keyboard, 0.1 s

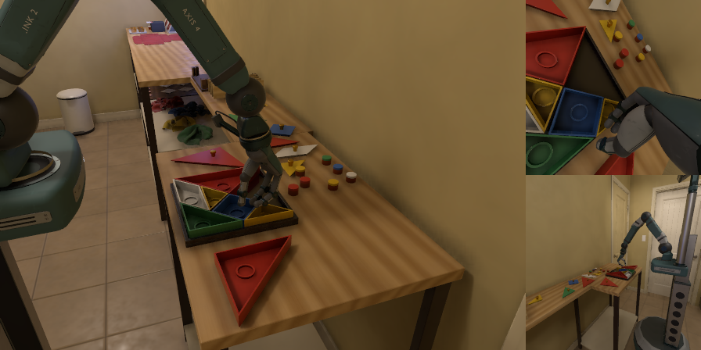R -22 462 718, -32 90 -31, 75 44 49, 17, tips 15 16 124, 20 47 121, 4 48 120. Base. Camera 532, 0 48 88, 100 1 0

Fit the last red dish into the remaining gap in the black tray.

> d6 s25 i1 e9 j2 x1
